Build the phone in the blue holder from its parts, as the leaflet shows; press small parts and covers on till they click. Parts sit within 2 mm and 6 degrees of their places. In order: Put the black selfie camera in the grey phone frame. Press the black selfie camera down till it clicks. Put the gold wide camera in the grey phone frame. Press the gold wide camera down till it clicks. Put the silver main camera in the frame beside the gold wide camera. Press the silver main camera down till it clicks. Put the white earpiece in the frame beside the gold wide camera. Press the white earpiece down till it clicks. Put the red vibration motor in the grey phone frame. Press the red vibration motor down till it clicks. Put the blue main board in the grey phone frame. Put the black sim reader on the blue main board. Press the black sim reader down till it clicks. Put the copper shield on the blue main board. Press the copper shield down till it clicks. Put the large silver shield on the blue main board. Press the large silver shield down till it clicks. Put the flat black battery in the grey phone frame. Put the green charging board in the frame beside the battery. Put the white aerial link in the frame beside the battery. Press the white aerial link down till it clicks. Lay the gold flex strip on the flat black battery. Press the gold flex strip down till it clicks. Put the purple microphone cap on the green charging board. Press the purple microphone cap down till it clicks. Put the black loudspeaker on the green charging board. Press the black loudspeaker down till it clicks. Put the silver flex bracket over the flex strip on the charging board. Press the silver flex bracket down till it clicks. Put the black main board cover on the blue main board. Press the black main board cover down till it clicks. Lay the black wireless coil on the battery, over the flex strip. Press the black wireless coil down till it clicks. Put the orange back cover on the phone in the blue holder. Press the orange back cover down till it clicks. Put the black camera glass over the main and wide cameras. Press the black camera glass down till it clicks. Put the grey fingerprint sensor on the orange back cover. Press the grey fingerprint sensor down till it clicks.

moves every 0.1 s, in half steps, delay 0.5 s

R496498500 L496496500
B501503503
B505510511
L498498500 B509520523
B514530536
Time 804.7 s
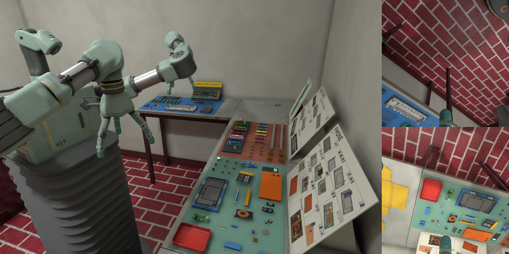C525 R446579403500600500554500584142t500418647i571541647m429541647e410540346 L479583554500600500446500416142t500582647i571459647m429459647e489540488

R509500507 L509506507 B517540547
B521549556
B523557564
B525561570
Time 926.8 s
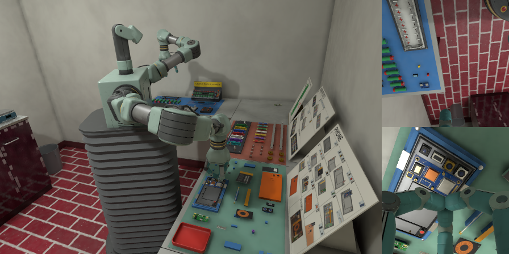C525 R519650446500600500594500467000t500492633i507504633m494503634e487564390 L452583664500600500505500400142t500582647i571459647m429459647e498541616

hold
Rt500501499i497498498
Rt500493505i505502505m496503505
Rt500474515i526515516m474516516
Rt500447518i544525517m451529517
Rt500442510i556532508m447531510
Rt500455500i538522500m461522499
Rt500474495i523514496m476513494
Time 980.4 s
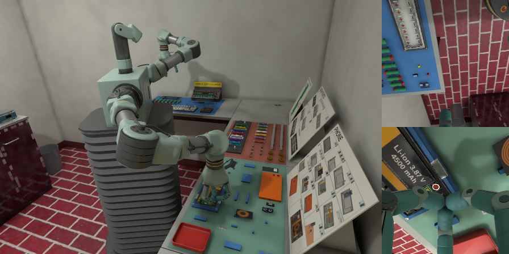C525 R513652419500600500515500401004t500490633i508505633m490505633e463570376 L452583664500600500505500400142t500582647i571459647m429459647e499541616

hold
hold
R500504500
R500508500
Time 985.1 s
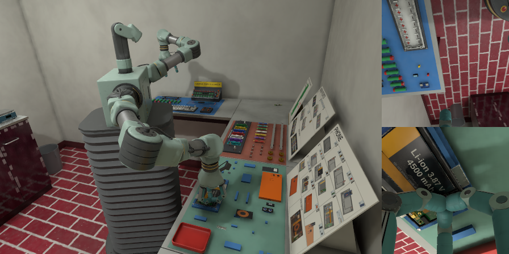C525 R510658423501600500515500401000t500494632i506504633m493503633e465571376 L452583664500600500505500400142t500582647i571459647m429459647e499541616

Rt500502498i496498497m505498497e502496502
Rt500502498
Rm504499497
hold
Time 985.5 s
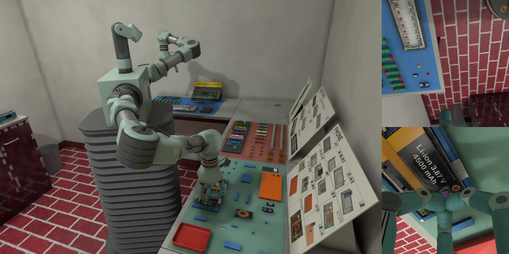C525 R510653423501600500515500401000t500494632i506504633m493503633e463570376 L452583664500600500505500400142t500582647i571459647m429459647e499541616

R500498498500502500500t500502498i496498497
R512498497500508500500t500498499i500500498m500501498
R530498496500514500500t500491500i507504499m494505499
R554498496500522500500t500487501i511506500m489507500
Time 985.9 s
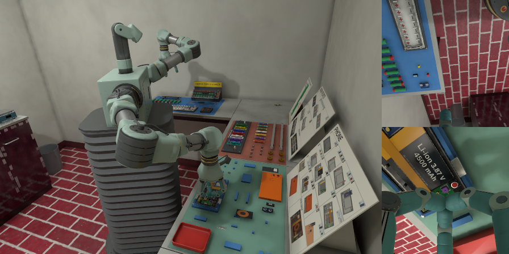C525 R510651423501600500515500401000t500493633i506504633m493503633e463569375 L452583664500600500505500400142t500582647i571459647m429459647e499541616

R578500495500528500500t500489501i511506501
R600500493500532500500i507504501
R614500490500534500500
R622498489500536500500
R626498489500536500500
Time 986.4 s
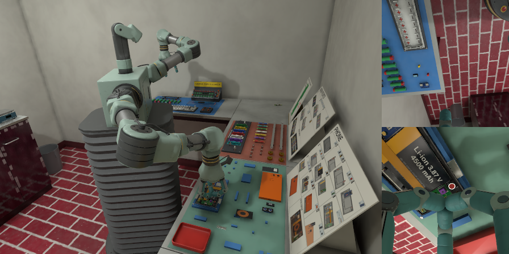C525 R512651422500600500511500401003t500490632i508505632m492505632e464569376 L452583664500600500505500400142t500582647i571459647m429459647e498541616

R626498491500536498500
R624500489500532498500
R612502490500528498500
R598502491500524498500
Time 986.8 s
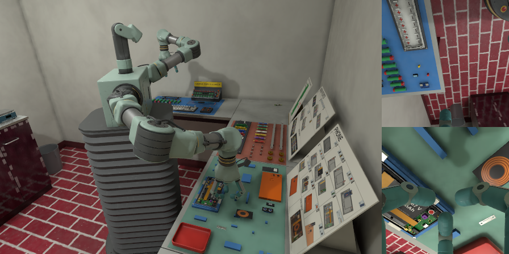C525 R527652421500600500494500400025t500479633i518510633m482510633e474569381 L452583664500600500505500400142t500582647i571459647m429459647e499541616

R568508495500516498500
R540514497
R516514497
hold
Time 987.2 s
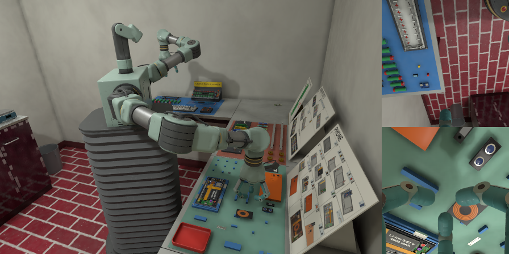C525 R549652419499600501473501404026t500479633i518511633m482511633e489570391 L452583664500600500505500400142t500582647i571459647m429459647e498541616

hold
hold
hold
R498494500t500492500i507504500m493504500
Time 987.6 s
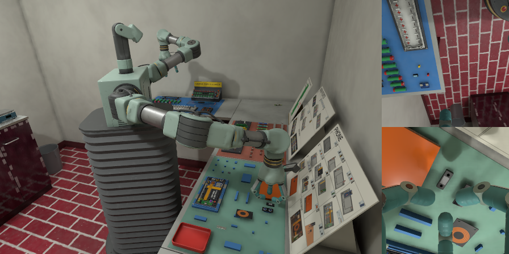C525 R563654418500600501462501407026t500479633i518511633m482511633e498572400 L452583664500600500505500400142t500582647i571459647m429459647e498541616

R498488500498502498500t500487503i514508506m486508506
R498482500497512492500t500484510i519511513m481511513
R496478500495524484500t500482513i515509512m484509512e487484483
R498474500494538476500i510505507
R500472500494546470500
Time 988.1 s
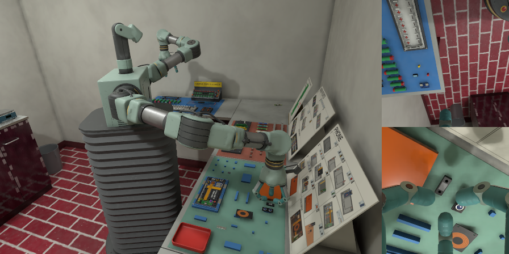C525 R564655417500600501462501407026t500479633i518511633m482511633e499573400 L452583664500600500505500400142t500582647i571459647m429459647e498541616

R508476499496550466500
R514484499497550464500
R518492499498544466500
R516500499500538472500
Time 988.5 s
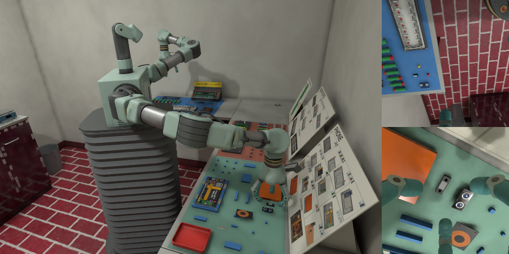C525 R564653417504600499457501410066t500461642i536521644m464521644e497572399 L452583664500600500505500400142t500582647i571459647m429459647e498541616

R510504499501524482500
R504506500
R498504500
hold
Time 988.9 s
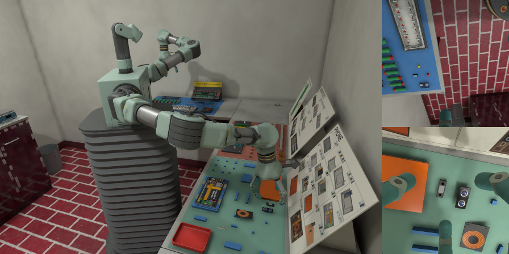C525 R566649417521597493435508425076t500454647i540523646m460523646e492570394 L452583664500600500505500400142t500582647i571459647m429459647e498541616

hold
R498498500
hold
R498500500
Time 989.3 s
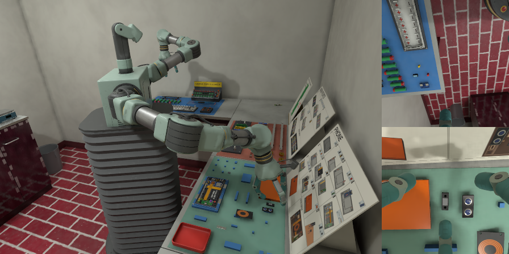C525 R569649417531594488425517437076t500454647i540523646m460523646e491572392 L452583664500600500505500400142t500582647i571459647m429459647e498541616

R498508500
R498516500
R498520500
R498520500
R498514500
R498510500
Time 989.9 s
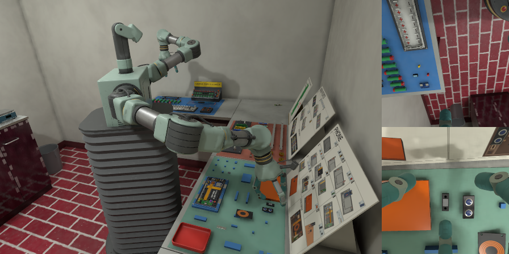C525 R569650417532594488424517437076t500454647i540523646m460523646e491572392 L452583664500600500505500400142t500582647i571459647m429459647e498541616

R502504498
R508500495
R512498493
R514498495
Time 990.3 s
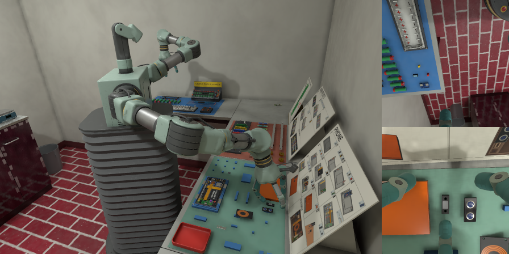C525 R569653417531594488424517437076t500454647i540523646m460523646e491574393 L452583664500600500505500400142t500582647i571459647m429459647e498541616

R514498493
R514498493
R514498493m500500501
R514498495
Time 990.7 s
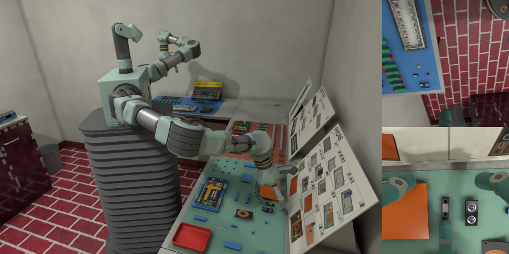C525 R569655417532594488424517437076t500454647i540523646m460523646e492575393 L452583664500600500505500400142t500582647i571459647m429459647e498541616

Rm500500501
R504496498
R496494500
R492490501
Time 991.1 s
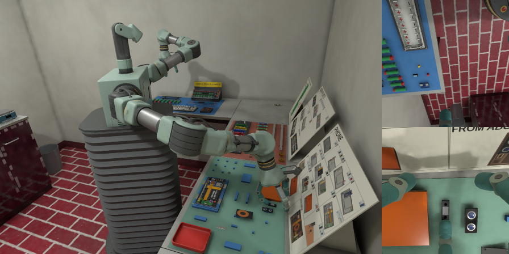C525 R572655416531594488424517437076t500454647i540523646m460523646e493575395 L452583664500600500505500400142t500582647i571459647m429459647e498541616

R486484503
R484478505
R478470508m500500499
R475468510
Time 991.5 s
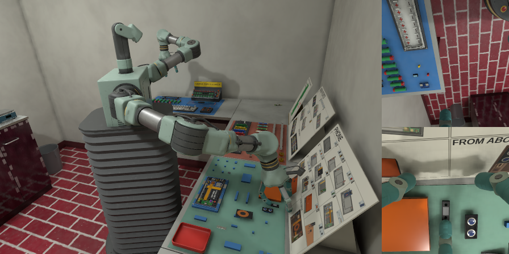C525 R574655415531594488424517437076t500454647i540523646m460523647e494575396 L452583664500600500505500400142t500582647i571459647m429459647e498541616

R478474506
hold
R496494500
hold
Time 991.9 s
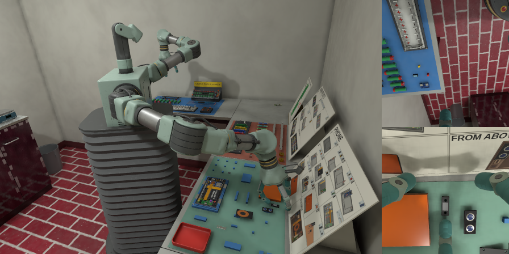C525 R573653415532594488424517437076t500454647i540523646m460523647e493574394 L452583664500600500505500400142t500582647i571459647m429459647e498541616

hold
hold
R496494498497490508500
R496492494493478519500
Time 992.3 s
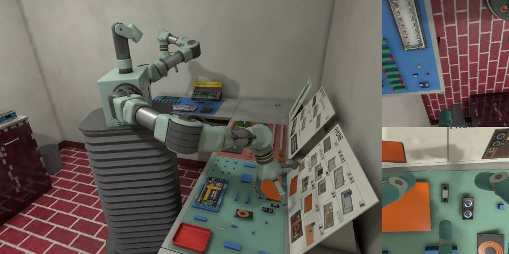C525 R569649417532594488424517437076t500454647i540522646m460523646e491572392 L452583664500600500505500400142t500582647i571459647m429459647e498541616

R493492486490466529500
R490496479491460537500
R486500473493456543500
R486502471495456544500
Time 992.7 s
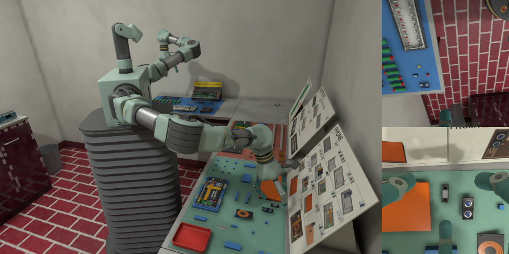C525 R569649417531594488424517437076t500454647i540522646m460523646e491572393 L452583664500600500505500400142t500582647i571459647m429459647e498541616

R488508477497458540500
R493512482498466534500
R495514492500478522500
R496512496
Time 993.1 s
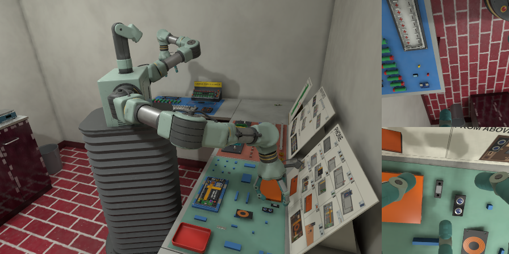C525 R568649415520597488434504425076t500454647i540522646m460523646e494570396 L452583664500600500505500400142t500582647i571459647m429459647e498541616

R496508500
R496502500
hold
R498496500500500500500
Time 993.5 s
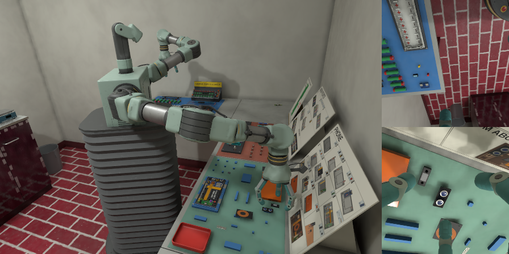C525 R566650410499599488455489411076t500454647i540522646m460523646e501569403 L452583664500600500505500400142t500582647i571459647m429459647e498541616

hold
hold
R498508500
R496516500
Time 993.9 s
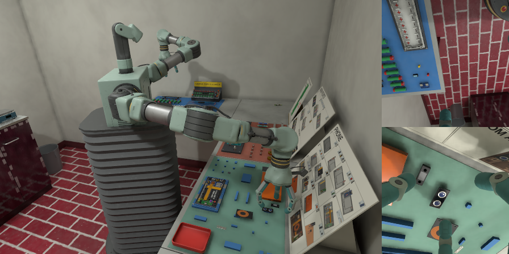C525 R566652410495599488460487409076t500454647i540522646m460523646e503570405 L452583664500600500505500400142t500582647i571459647m429459647e498541616

R496522500
R496520500
R498516500
R498510498
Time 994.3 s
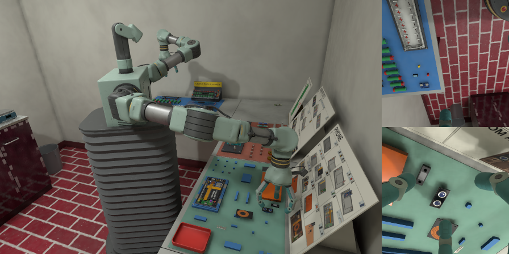C525 R566652410495599488460487409076t500454647i540522646m460523646e503570405 L452583664500600500505500400142t500582647i571459647m429459647e498541616

R496504494
R493500490
R491498489
R493498488
